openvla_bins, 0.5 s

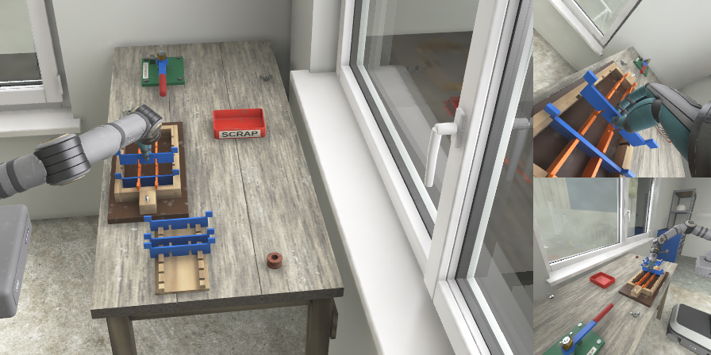R -313 -58 1849, -2 75 67, -14 -66 74, 0, tips 13 32 104, 20 45 105, 5 45 106. Base. Camera 1151, 1 -80 -60

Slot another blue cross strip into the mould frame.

128 137 136 129 126 126 2 128 128 128 128 128 128 128 128 128 128 128 128
